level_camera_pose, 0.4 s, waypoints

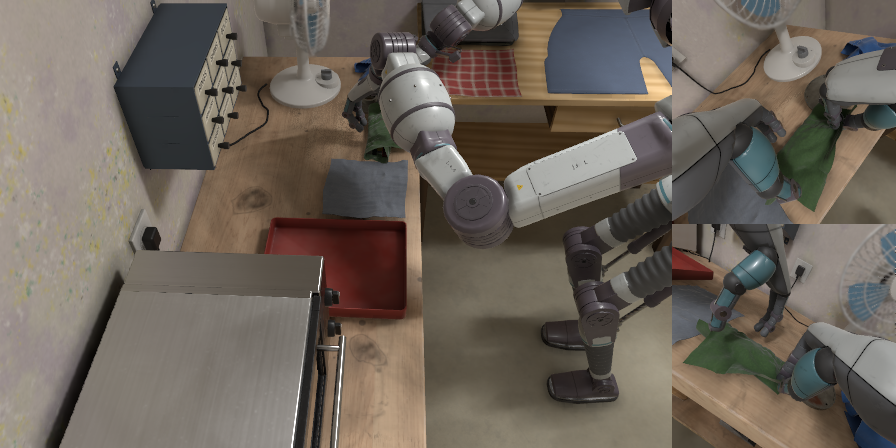R 114 1000 1352, -16 98 -14, -98 -17 -6, 0, tips 17 49 153, 26 62 154, 6 61 155. L 70 969 1238, 29 96 -6, 85 -28 -44, 86, tips 21 -5 153, 30 -111 154, 6 -111 154. Base. Camera 1855, -3 74 67, 100 4 0
R528750588484598486402483494000t500500500i500500500m500500500 L518742559529596494585472456086t500500500i500500500m500500500 B500500500

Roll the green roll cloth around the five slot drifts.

R529750588484598486402483494000t506525491i502483493m501491495 L518743559517598510593488465086
